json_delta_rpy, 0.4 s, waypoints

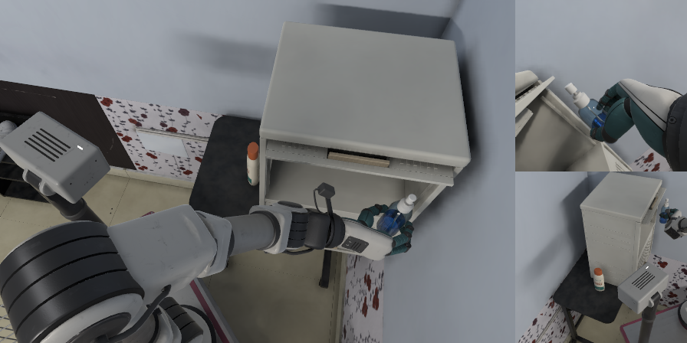R 765 -183 1137, 91 11 -41, 12 -99 0, 37, tips 16 20 124, 23 72 125, 6 72 125, -10 43 56. Camera 381 -267 1813, 28 42 -86, 83 -56 0

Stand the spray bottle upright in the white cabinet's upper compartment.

{"arm": {"position": {"x": 10.6, "y": 0.0, "z": -10.7}, "rotation": {"roll": 0.0, "pitch": 0.1, "yaw": 2.5}, "grip": 0.23, "thumb": {"thumb_x": 2.9, "thumb_y": 28.0, "thumb_z": -8.1}, "index": {"index_x": -1.5, "index_y": -14.6, "index_z": -3.4}, "middle": {"middle_x": -0.4, "middle_y": -13.4, "middle_z": -4.2}, "ring": {"ring_x": 0.0, "ring_y": -0.9, "ring_z": -0.1}}}
